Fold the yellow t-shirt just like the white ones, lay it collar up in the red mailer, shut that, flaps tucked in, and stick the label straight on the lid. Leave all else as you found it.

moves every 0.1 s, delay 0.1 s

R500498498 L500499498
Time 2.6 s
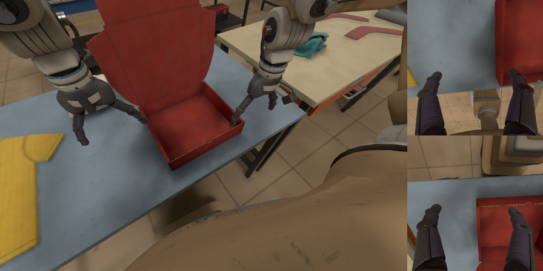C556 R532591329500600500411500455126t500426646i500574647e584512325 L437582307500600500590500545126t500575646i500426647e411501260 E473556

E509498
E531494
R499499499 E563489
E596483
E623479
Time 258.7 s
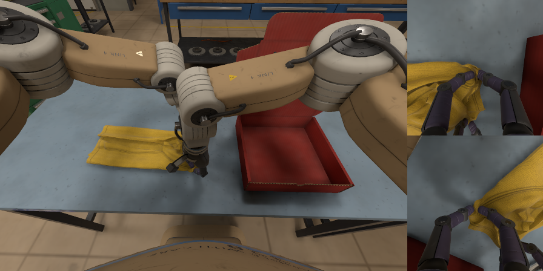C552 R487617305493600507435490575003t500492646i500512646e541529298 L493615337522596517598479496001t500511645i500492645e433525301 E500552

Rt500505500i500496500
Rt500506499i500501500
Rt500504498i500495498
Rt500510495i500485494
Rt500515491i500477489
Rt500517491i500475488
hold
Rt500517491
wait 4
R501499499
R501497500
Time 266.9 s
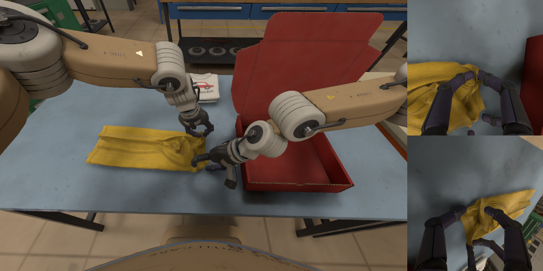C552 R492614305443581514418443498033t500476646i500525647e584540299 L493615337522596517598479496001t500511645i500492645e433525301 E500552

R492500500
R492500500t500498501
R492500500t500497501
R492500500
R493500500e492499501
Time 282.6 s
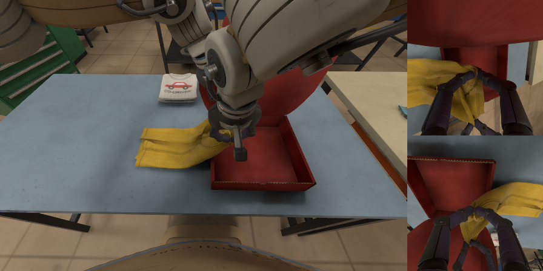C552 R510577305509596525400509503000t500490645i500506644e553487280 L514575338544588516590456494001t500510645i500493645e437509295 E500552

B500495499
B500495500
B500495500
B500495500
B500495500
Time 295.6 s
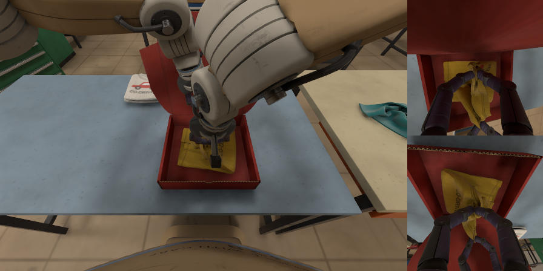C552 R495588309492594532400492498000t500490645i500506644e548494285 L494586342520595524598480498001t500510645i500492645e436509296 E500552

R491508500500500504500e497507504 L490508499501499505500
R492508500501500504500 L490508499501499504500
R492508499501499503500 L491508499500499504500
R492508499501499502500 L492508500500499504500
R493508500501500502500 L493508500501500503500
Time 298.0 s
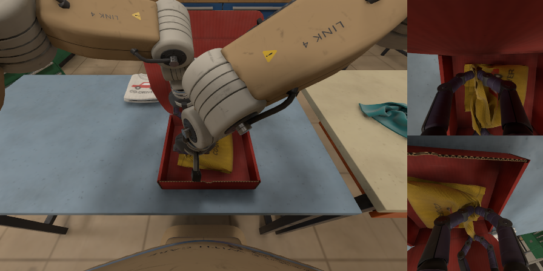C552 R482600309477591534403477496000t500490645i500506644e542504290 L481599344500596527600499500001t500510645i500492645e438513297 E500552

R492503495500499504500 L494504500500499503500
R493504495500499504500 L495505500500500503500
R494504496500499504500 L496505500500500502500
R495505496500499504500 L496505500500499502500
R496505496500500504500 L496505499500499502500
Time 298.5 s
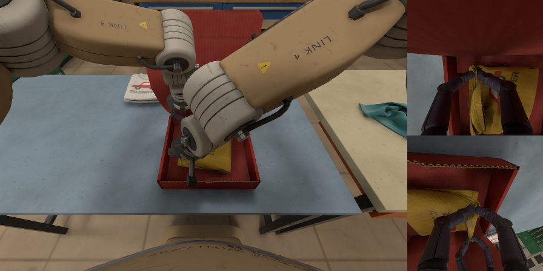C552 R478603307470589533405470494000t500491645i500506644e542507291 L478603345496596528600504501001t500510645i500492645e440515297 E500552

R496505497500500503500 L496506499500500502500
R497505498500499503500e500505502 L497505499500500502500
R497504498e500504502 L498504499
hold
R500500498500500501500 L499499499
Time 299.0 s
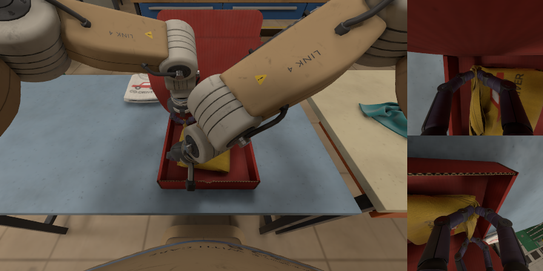C552 R477605306467588533406467494000t500491645i500506644e541509292 L477605345494596528600506501001t500510645i500492645e440516297 E500552

hold
R500499499
hold
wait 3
R501498499 L500498499
R505494499500500498500 L503494498499500499500
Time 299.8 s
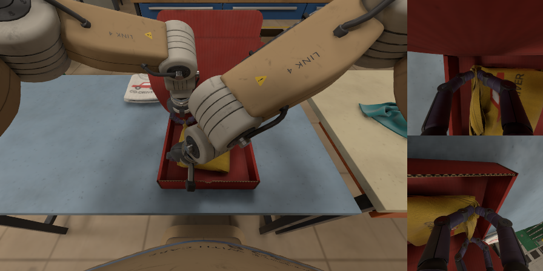C552 R477605306467588533406467494000t500491645i500506644e542509293 L477605345494596528600506501001t500510645i500492645e440516297 E500552

R509490499500501496500 L507489498499500497500
R511487499500501495500 L509485498500501495500
R512486498500501494500 L510484498500501495500
R514485498500501494500 L512484498499501494500
R516484498499501493500 L514483497499501494500
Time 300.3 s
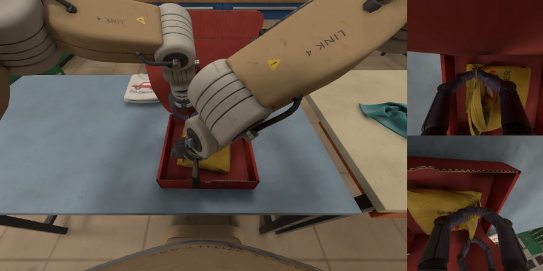C552 R483599306475591533403475495000t500491645i500506644e543503290 L482598345502596527600498500001t500510645i500492645e438513297 E500552

R517483499499501493500 L514482497499501493500
R518482499499501492500 L515481497500501493500
R519482499499502492500 L516480497500501493500
R520482498500502492500e504484489 L518480497499501492500
R521481498500501491500e505483488 L520479497499501491500
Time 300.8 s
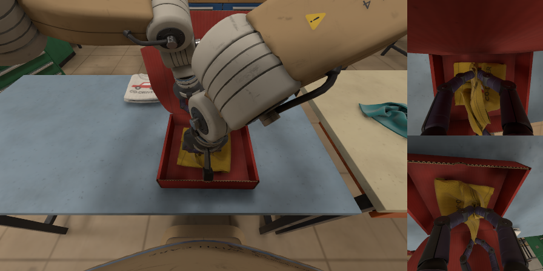C552 R494590306489594532401489498000t500491645i500506644e547494285 L491588344515595525599484499001t500510645i500492645e436509296 E500552

R522480498499501491500e506485489 L520479497500501491500
R522481498499502492500 L520480497500501491500
R522483498499502492500 L521482497500501491500
R523484498499501491500 L521484497500501491500
R523487498500501492500 L521486496499501492500
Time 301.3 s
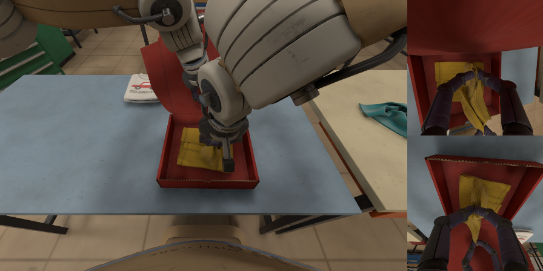C552 R506581305504595531400504500000t500491645i500506644e550487280 L503578343531592525595468497001t500510645i500493645e435507295 E500552

R522490498500501492500 L521488496499502491500
R522491498499502492500 L521490497500502490500
R521493498499502493500 L520492497500501491500
R521494498500501493500 L520493497500501491500
R520495498500501493500 L519494497500501492500
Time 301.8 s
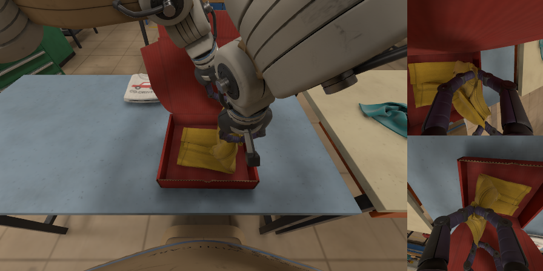C552 R518577304517594530402517502000t500490645i500506644e553484277 L515574341547586523588453495001t500510645i500493645e435510296 E500552

R518495498499501494500e502496496 L517495498500501493500
R517496498499501495500e502496496 L516496498500501493500
R514498498500501496500 L514497497500501494500
R504500499500500498500 L503499498
R494501499500500500500 L493501499500500500500
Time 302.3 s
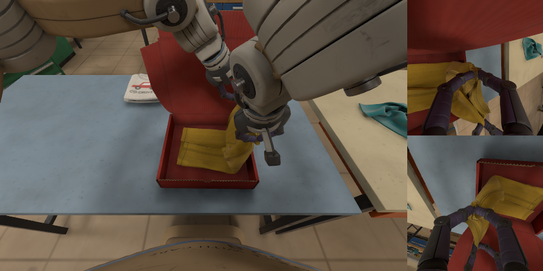C552 R526576304525592529403525503000t500490645i500506644e554482275 L522572341555581522583445494001t500510645i500493645e435513297 E500552

R489502499500500502500 L488503500
R488502499500500503500 L487503500501499502500
R487503499500499503500 L486504500501499503500
R487504499500499503500 L485505500500500503500
R487505499500500503500 L485506500500500503500
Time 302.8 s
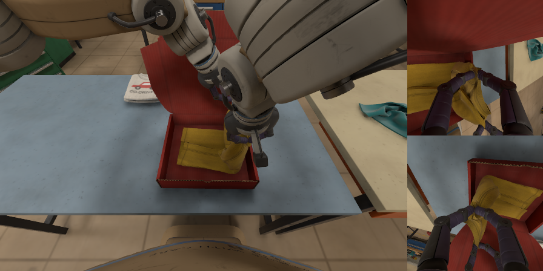C552 R520578304520594529402521502000t500490645i500506644e551484277 L515575341552582522585448494001t500510645i500493645e431513298 E500552

R486506499500500504500 L485506500501500503500
R486507499500499504500 L484507500501499503500
R485507499500499504500 L484508500500499503500
R485508499500499504500 L484510500500500503500
R486510499500499504500 L484511501500500503500
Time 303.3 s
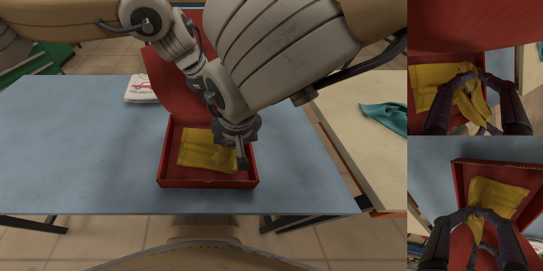C552 R512583304514595529401514501000t500490645i500506644e548488280 L507580342547585524588452494001t500510645i500493645e426513299 E500552

R486511500501500504500 L485512500500499503500
R487512499501500504500 L485513500501499503500
R487513499500499504500 L485514500501500503500
R487513500500499504500 L486513501500500503500
R488513500500499504500 L486514501500499503500
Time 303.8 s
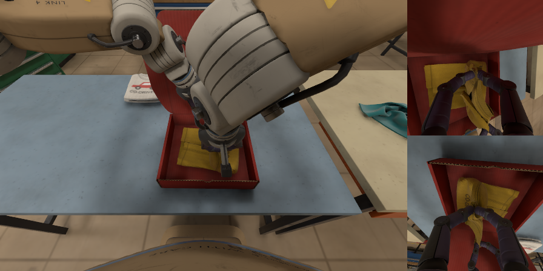C552 R503591305506596529400506500000t500491645i500506644e544493283 L498589343542587525590458495001t500510645i500493645e421516299 E500552

R488513499500499504500 L486514500501499503500
R488512499500500504500 L487514500501500503500
R489512500500500503500e495517510 L488513501501500503500
R490512500500500502500e497521513 L489513501
R491512500501499503500e498522513 L489513501501499502500
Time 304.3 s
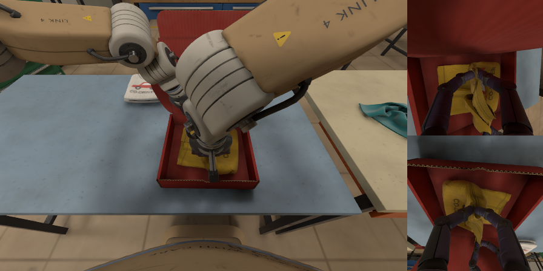C552 R497598305501596529400501500000t500491645i500506644e541501288 L490597344538589526592462495001t500510645i500493645e418519300 E500552

R492511500e498520511 L491512500501499502500
R493511500500500502500e498517508 L493512499500500502500
R494510499500500502500e498514506 L494511499
R496510499e498512505 L495511500
R497509499501500502500 L496510499
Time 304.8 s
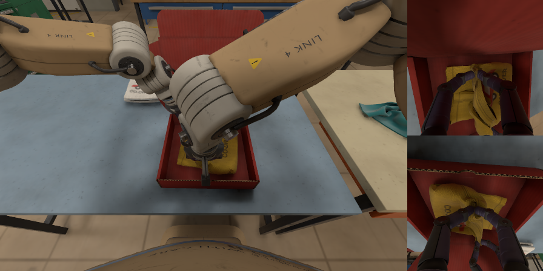C552 R493604306498596529400498499000t500491645i500506644e540509292 L487604345536589527593464495001t500510645i500493645e416523301 E500552

R498508499 L497509499
R499504500500500501500 L499504499
L500500499
hold
hold
hold
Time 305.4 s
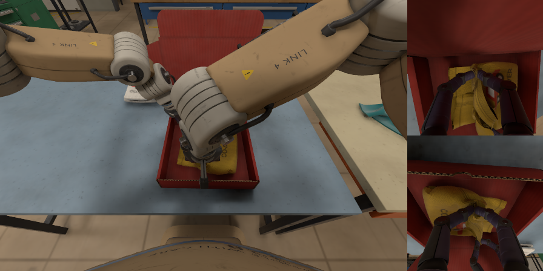C552 R492607306497596529400497499000t500491645i500506644e539511292 L486606345536589527593464495001t500510645i500493645e416525301 E500552

hold
R501499499 L501498500
hold
L501499499
hold
hold
hold
hold
L501498499
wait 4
R500499499 L500499499501500501500
R498499499501500501500 L499499498502499501500
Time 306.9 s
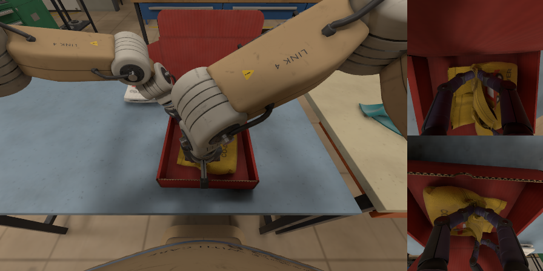C552 R492607306497596529400497499000t500491645i500506644e539511292 L486606345536589527593464495001t500510645i500493645e416525301 E500552

R497499499 L499499498503499501500
R497499499501500502500 L498499498503499501500
R496499499501499502500 L498500498503499502500
R496499500501499502500 L498500498503499502500
R496499500501500502500e502508504 L498499498504500502500
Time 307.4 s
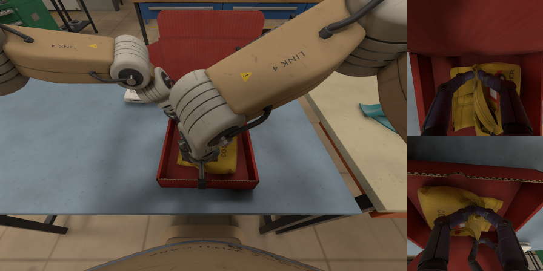C552 R490607306494595531400494498000t500491645i500506644e539512292 L485607345533589533594467495001t500510645i500493645e416524301 E500552

R495499500502500502500e502510505 L497499498504500502500
R495499499502500502500e501506503 L497500498504499501500
R495499499501500502500 L498500498503499501500
R495499499501500502500 L498500497503499502500
R496499500501500502500e502506503 L498499498503499502500
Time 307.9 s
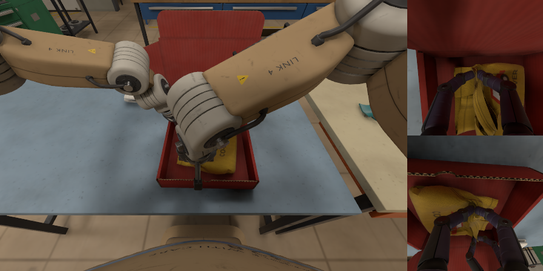C552 R487607307490594533400490498000t500491645i500506644e538515293 L483607344530587539595470494001t500510645i500493645e415524301 E500552

R497499500501499502500 L499499498503499501500
R498500499 L499500499502499501500
R499499499501500501500
hold
L501498498
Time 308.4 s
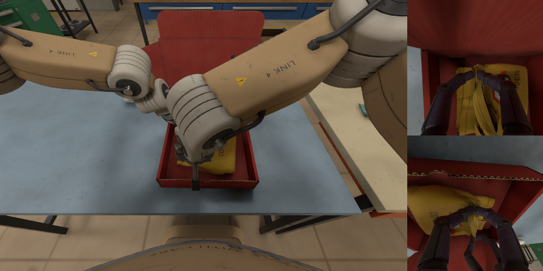C552 R486607307488593534401488498000t500491645i500506644e539516294 L482608344529586542596471495001t500510645i500493645e415524301 E500552

hold
L501498499
Rt500520489i500474484 Li500512495
Rt500514493i500482490 Lt500495498i500507497
Rt500502499i500498499 Lt500501500i500498500
Rt500495501i500508502 Lt500505501i500493502
Rt500494501i500510502 Lt500505501i500492502
Rt500493501i500510502 Lt500505500
Rt500497501i500505502 Lt500502500i500497500
